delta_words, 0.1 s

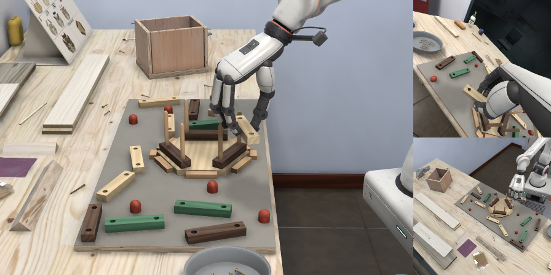R 75 587 1353, -1 100 -1, -95 -1 -32, 21, tips 22 43 176, 30 86 178, 6 85 178, -18 82 173, -39 83 156. Base. Camera 736, 0 42 91, 100 1 0

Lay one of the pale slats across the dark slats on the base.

R left 7 up 16 away 45 ccw 5 close 15t499510498i499494498m500498499r500497499 B500500500
